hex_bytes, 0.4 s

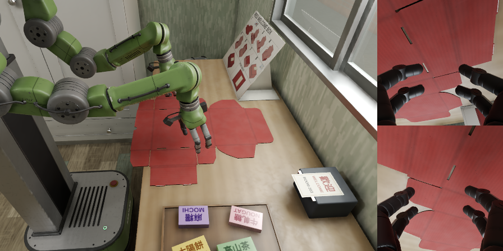R 25 589 626, 14 99 8, -44 -1 90, 79, tips 19 -48 147, 18 47 147, -18 47 147, -18 -47 147. L -49 581 907, 27 96 -3, 28 -5 96, 51, tips 19 34 135, 18 -33 133, -18 -32 133, -18 32 133. Base. Camera 646, 0 65 76, 100 0 0

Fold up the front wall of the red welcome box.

7FE9E684B8398C53775E5800800800800800800800800800800800800AD369273A72278AC579DB8007F47F58008177F78008107F78007E97F7800800800
